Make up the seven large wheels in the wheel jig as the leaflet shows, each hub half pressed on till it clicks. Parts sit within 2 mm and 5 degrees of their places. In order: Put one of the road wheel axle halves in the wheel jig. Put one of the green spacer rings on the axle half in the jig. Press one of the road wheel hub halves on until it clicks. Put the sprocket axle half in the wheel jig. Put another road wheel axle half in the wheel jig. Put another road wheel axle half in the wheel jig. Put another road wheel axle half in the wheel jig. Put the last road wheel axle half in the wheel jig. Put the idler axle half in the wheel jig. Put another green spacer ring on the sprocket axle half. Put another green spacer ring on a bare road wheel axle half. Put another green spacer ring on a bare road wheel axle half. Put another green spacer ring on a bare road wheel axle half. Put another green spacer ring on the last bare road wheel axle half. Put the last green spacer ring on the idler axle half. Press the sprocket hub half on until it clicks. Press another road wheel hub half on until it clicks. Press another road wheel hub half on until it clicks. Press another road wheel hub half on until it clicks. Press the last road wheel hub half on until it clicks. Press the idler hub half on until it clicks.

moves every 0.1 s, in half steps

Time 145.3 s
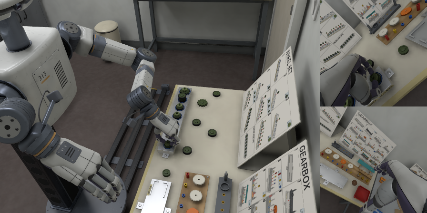C542 R450635338500600500596500474096t515488623i521606624m504606625r487607622l472604602e347596321 L488711428500600500410500543008t518469606i518437608m507455562r490457556l478458551e465675521

Lt500500501i500501500
Lt500502500i500498500
L501498502500502500500t500501500i500499500
L509482513500504500500t500503500i500497500
L521466530500508500500t499505501i499495500m500500501r500500501
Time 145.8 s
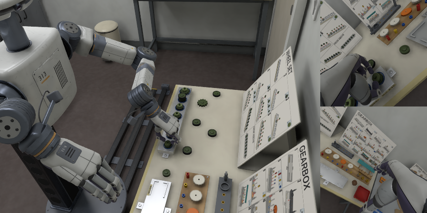C542 R450635338500600500596500474096t515488623i521606624m504606625r487607622l472604602e347596321 L489709430500600500410500544013t518472607i518434608m507455562r490457556l478458551e465675523

L538466555498514501500t497511500i498486499m500501505r500503503l500500503
L550476576498520501500t497511500m500502507r500502506l501502505
L556488586500522500500t499508500m500501507r500501504l501503506
L557496588500522500500t500503500i500498500m500500506r500500503l500501503
L557500590500522500500m500499504r500500502l500500502e474458584
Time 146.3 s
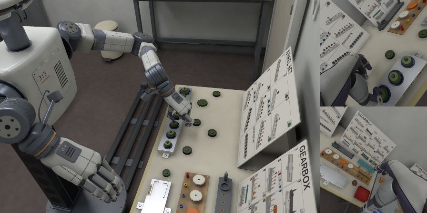C542 R450635338500600500596500474096t515488623i521606624m504606625r487607622l472604602e347596321 L502705450500600500420500560030t516484607i516421607m507457572r490460562l478460557e462666543

L557500590500522500500m500500503r500500502l500500502e474456575
L559500589500522500500r500500502l501501502
L558502587498522501500r500500502
L558504587498522501500r500500502
L557510590500524500500r500500502l500500501
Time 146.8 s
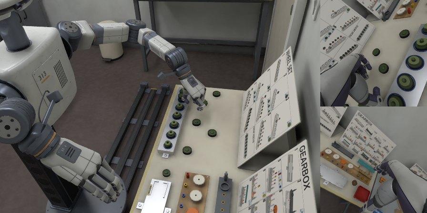C542 R450635338500600500596500474096t515488623i521606624m504606625r487607622l472604602e347596321 L517705474500600500434500575030t516484607i516421607m507457574r490460565l479461559e455657559

L557522588500524500500
L554532583500522500500
L542532564500516500500
L528522544501512497500
L512510521
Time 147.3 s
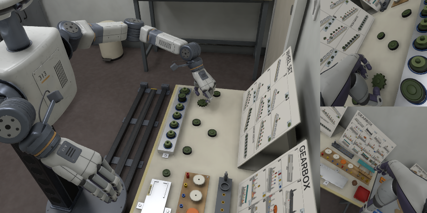C542 R450635338500600500596500474096t515488623i521606624m504606625r487607622l472604602e347596321 L528712491500600500446500584030t516484607i516421607m507457574r490460566l479461560e453656562

L504504507500502500500
hold
hold
L499512498
L497522499
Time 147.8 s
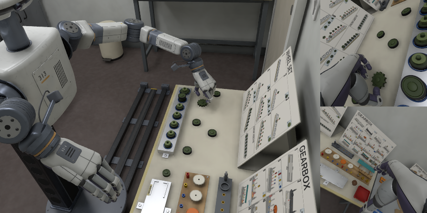C542 R450635338500600500596500474096t515488623i521606624m504606625r487607622l472604602e347596321 L528714491500600500446500584030t516484607i516421607m507457574r490460566l479461560e453657561

L498528501
L500526500
L500522500
L500514500t501496499i501505500
L500506500t501495499
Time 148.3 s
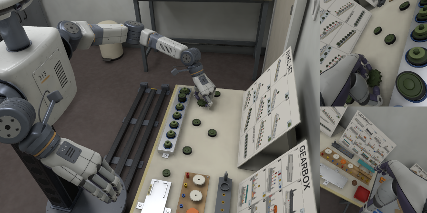C542 R450635338500600500596500474096t515488623i521606624m504606625r487607622l472604602e347596321 L528719491500600500446500584027t516482607i517424607m507457574r490460566l479461560e452659561

Li500505500
Lt499500500i499500500
Lt500497500i500504499m500500499r500500499l500500499
Lt500493499i501507498m500500497r500500497l501500497
Lt501491498i502509497
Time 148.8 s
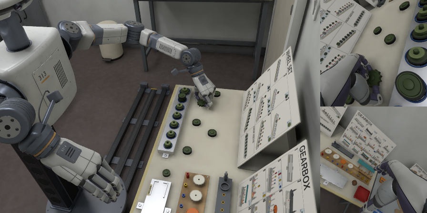C542 R450635338500600500596500474096t515488623i521606624m504606625r487607622l472604602e347596321 L528719491500600500446500584025t516481607i516426607m507457572r490460564l479461558e452659561

Lm500500497r500500497l501500497
L500496500t501490498i502510497m500500497r500500497l501500497
L499482503i501510497m500500497r500500497
L496464506m500500497r500500497l500500498
L477442522500502500500m500500497r500499497l500500498
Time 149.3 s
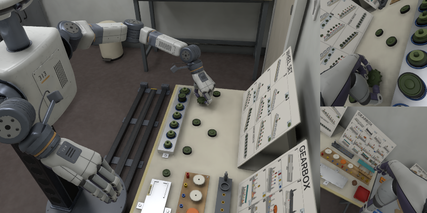C542 R450635338500600500596500474096t515488623i521606624m504606625r487607622l472604602e347596321 L527714492500600500446500584024t517480607i517427607m507457567r490460559l479461554e452657562

L453430541t500493498i501506498m500500497l500500498e463450556
L434442561500504500500t500494498i501505499m500500497r500499498l500499498
L423466569500506500500t500493498i501506499m500499498
L434496557t500492498i501507498m500499498r499499499
L457510539i501508498m500499499l500499499
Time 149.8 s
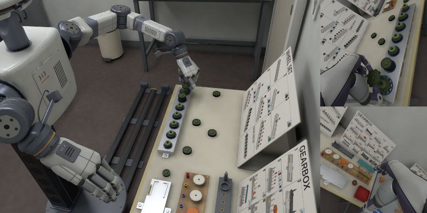C542 R450635338500600500596500474096t515488623i521606624m504606625r487607622l472604602e347596321 L511704506501600500449500586024t516480607i517426607m507456563r490459557l479460552e438645577

L481512520501502502500m500499499r499499499
Lt500496499i500504499r500499499l500499499
L500502500r500499499
Lr500499500
Lm500500501
L498502501l500500501
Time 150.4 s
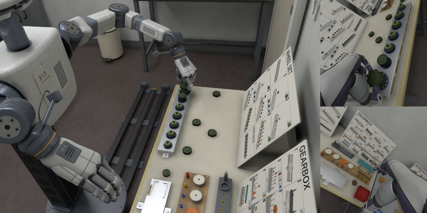C542 R450635338500600500596500474096t515488623i521606624m504606625r487607622l472604602e347596321 L509705508500600500450500587025t516480607i516426608m507455563r490457556l478458551e436644579

L498506501
L498512501
L500516500500502500500
hold
L499504498
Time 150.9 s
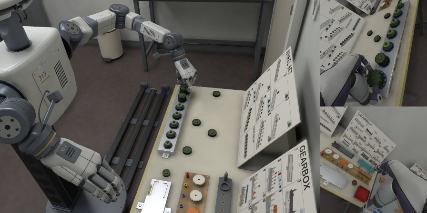C542 R450635338500600500596500474096t515488623i521606624m504606625r487607622l472604602e347596321 L509708508500600500451500587025t516480607i516426608m507455564r490457556l478458552e436645579

hold
hold
hold
L501508502t500493498i501506498r500500501l501500500
L501518502t501491497i502509497
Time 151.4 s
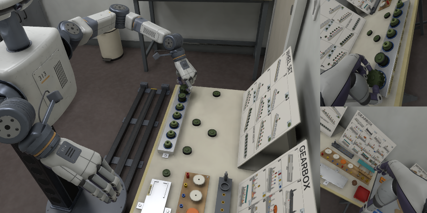C542 R450635338500600500596500474096t515488623i521606624m504606625r487607622l472604602e347596321 L509709508500600500451500587025t516480606i516426607m507455564r490457557l478458552e436645578

L500524500t501490497r500500499
L498528501t501488497i502511497m500500499
L498528501t501486497i502514496l500500499
Lt501484496i502516495
Lt501482495i502517495
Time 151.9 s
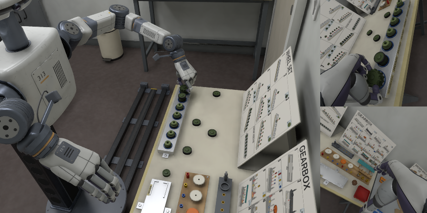C542 R449635338500600500596500474096t515488623i521606624m504606625r487607622l472604602e347596321 L509710508501600500451501587025t516480606i517426606m507455563r490457556l478458551e436646578

L499524503t502480494i503519494
L499522503t501484496i502515496
L499512503t500495499i501506499
L499502503t499501500i500499500
L498500501t499503501i500497500
Lt499503501
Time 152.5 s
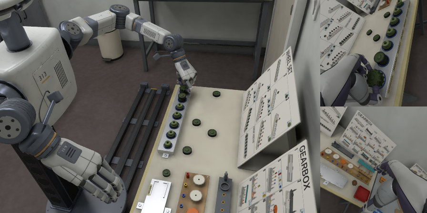C542 R450635338500600500596500474096t515488623i521606624m504606625r487607622l472604602e347596321 L509710508500600500451500587028t516482607i517424606m507455563r490457556l478458551e436645578

hold
hold
hold
L501498502
L503484501t501500500
L506470499500498500500
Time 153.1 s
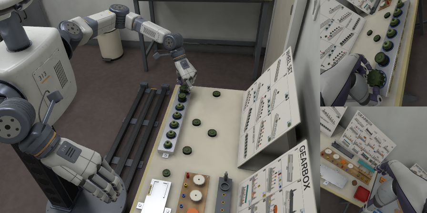C542 R450635338500600500596500474096t515488623i521606624m504606625r487607622l472604602e347596321 L510707508500600500451500587029t516483607i517423606m507455563r490457556l478458551e436645579

L525472497500496500500m500500501r500500501l500500501
L545484496500494500500t500501500i500499501m500501505r500500503l500501504
L568500493500492500500i499499501m500501506r500501503l500501503
L583510493500490500500t500498499m499501510r500502509l501502507
L587518491500488500500t500495499i500503500m500500506r500502507
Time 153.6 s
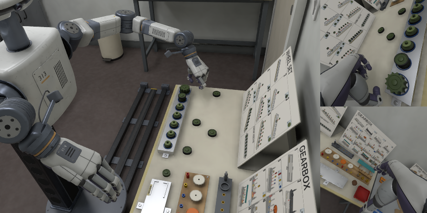C542 R450635338500600500596500474096t515488623i521606624m504606625r487607622l472604602e347596321 L525706507500600500445500583028t516483606i516422607m506457572r490459563l478461557e443650572

L587522491500488500500t500498500i500503501m500500504r500501505e554524447
L585524492500488500500t500497500i500504500r500500501
L583522493501488497500t500501500i500500501r500500501
L564520495501490497500i500499500
L543514497501494497500i500499500
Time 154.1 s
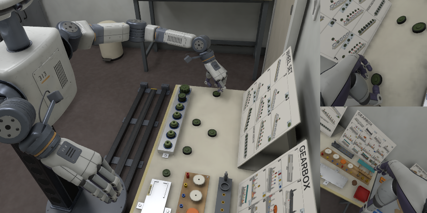C542 R450635338500600500596500474096t515488623i521606624m504606625r487607622l472604602e347596321 L545711505499600500437500578026t516481606i516425608m506456574r490460566l479461559e456656558

L521506498
hold
hold
hold
L500512500
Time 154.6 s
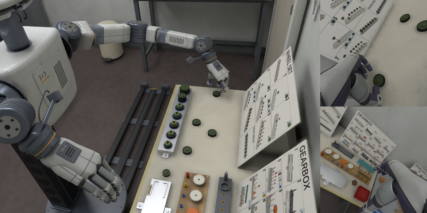C542 R450635338500600500596500474096t515488623i521606624m504606625r487607622l472604602e347596321 L546712505500600500437500577026t516481606i516425608m506456574r490460566l479461559e458656556

L500524500
L498530501
L500528500
L500520500
L500512500t501496500i501505500
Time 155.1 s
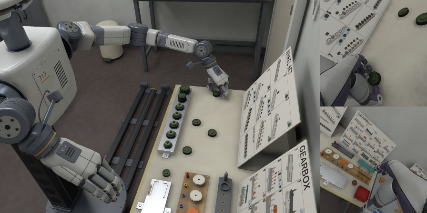C542 R450635338500600500596500474096t515488623i521606624m504606625r487607622l472604602e347596321 L546718505500600500437500577026t516481606i516425608m506456574r490460566l479461559e458659554

L500506500
Li500505500
Lt500498500i500505500
Lt500501500i499500500
Lt500500499i501503499m500500499r500500499
Lt500495498i501506497m500500497r500500497l500500497
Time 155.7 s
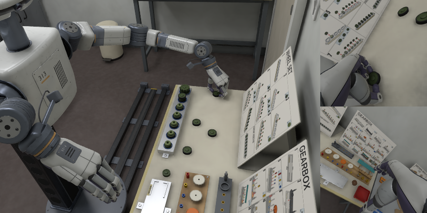C542 R450635338500600500596500474096t515488623i521606624m504606625r487607622l472604602e347596321 L546719505500600500437500577020t517479606i517431608m506456574r490460566l479461559e458659554

Lt500492498i501508497l501500497
L500498500m500500497r500500497
L500490500t501491498i502510497m500500497r500500497l501499498
L497478499t501491497m500500497r500500497l500500498
L488464493m500500497r500500497l500500498
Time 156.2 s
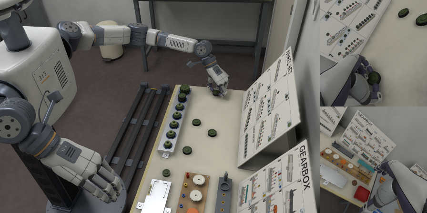C542 R450635338500600500596500474096t515488623i521606624m504606625r487607622l472604602e347596321 L546717505500600500437500577018t517477607i518432608m506456569r490460561l479460555e458658555

L472454485m500500497r500500497l500500498
L446452471
L424454459t500491497m500500497r500499498l500499498e471470545
L414460453
L412466452
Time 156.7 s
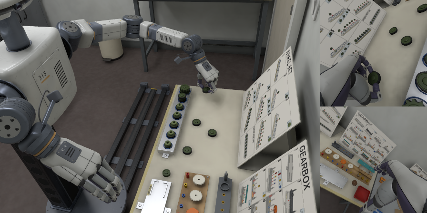C542 R450635338500600500596500474096t515488623i521606624m504606625r487607622l472604602e347596321 L531705497501600500436500577018t517477607i518432608m506456564r490459558l479459552e451652565

L412482452499500503500m500499499r499499499l500499499
L412494452
L411506450
L415514455r500499499
L434514466
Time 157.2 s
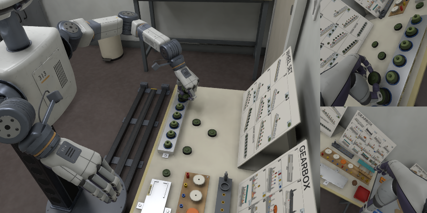C542 R450635338500600500596500474096t515488623i521606624m504606625r487607622l472604602e347596321 L508704484500600500436500577018t517477607i518432608m506455563r490458557l478458551e446651570

L457510476
L478506486
hold
hold
hold
L503502501
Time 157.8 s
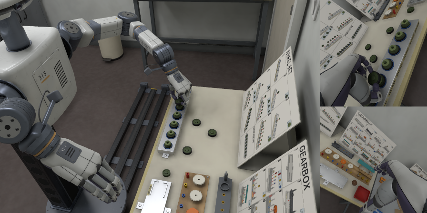C542 R450635338500600500596500474096t515488623i521606624m504606625r487607622l472604602e347596321 L502705481500600500436500577018t517477607i518432608m506455563r490458556l478458551e445652570

L503506501
L500512500
L500514500
L500510500
hold
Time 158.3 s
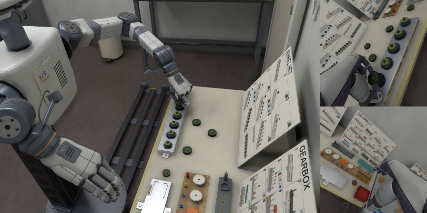C542 R450635338500600500596500474096t515488623i521606624m504606625r487607622l472604602e347596321 L502708481500600500436500577018t517477607i518432608m506455563r490458556l478458551e445652570

hold
hold
L500510500t501485494i502515494r500499500
L498518501t501480491i503520490
L499524503t501479491
L499530503
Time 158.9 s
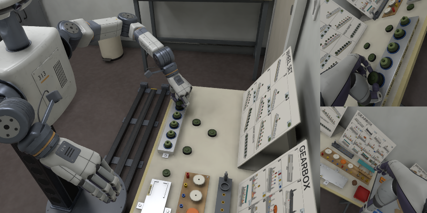C542 R449635338500600500596500474096t515488623i521606624m504606625r487607622l472604602e347596321 L502709480501600499437501577018t517477606i517431608m506455563r490457556l478458551e445653570

L499530503i504521489
hold
hold
hold
L499514503t501489497i502512496
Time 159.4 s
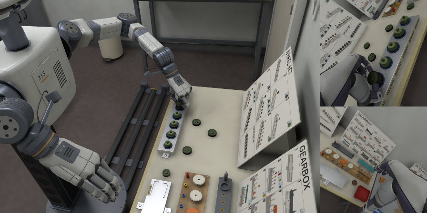C542 R449635338500600500596500474096t515488623i521606624m504606625r487607622l472604602e347596321 L502709481501600500436501577019t517477605i517431607m506455563r490457556l478458551e445653570

L499502503t500500501i500501500
L499500503t500502500i500498500
Lt499505500i499496500
Lt498505500i499496500
Lt499502500
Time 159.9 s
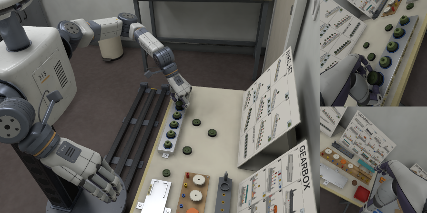C542 R450635338500600500596500474096t515488623i521606624m504606625r487607622l472604602e347596321 L502709481500600500437500577025t516481606i517427607m506455563r490457556l478458551e445653570

Li500498500m500501504r500501502l500501501
L502498499m500500506r500503504l501502505
L506480495i500499500m500500506r500502506l500501504
L513464485m500500506r500501503l500501503
L529466464m500501505r500500502l500500502e534504470
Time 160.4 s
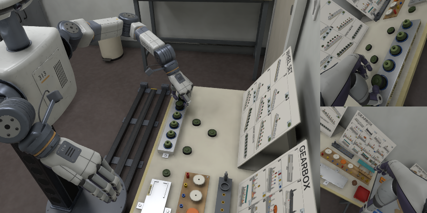C542 R450635338500600500596500474096t515488623i521606624m504606625r487607622l472604602e347596321 L504704479500600500436500577025t516481606i516425607m506456572r490460562l478460556e446652569

L546482440r500500502e552514448
L558510427l501500502
L561532424r500500502
L548544439r500500502l500500502
L532542460r500500502
